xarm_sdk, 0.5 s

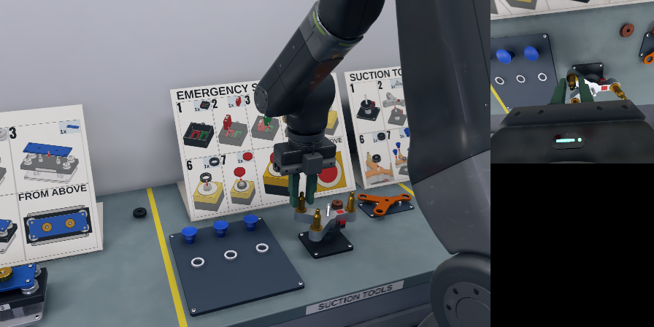R 468 -157 100, 0 0 -100, -40 -92 0, 24. Base. Camera 8 401 548, 67 -59 -46, -67 -75 -1
arm.set_servo_cartesian([468.1, -156.7, 99.6, 180.0, 0.0, -23.6])
arm.set_gripper_position(182)
base.move(0.0, 0.0, 0.0)

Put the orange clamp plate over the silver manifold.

arm.set_servo_cartesian([467.9, -159.9, 122.7, 180.0, -0.1, -22.6])
arm.set_gripper_position(335)
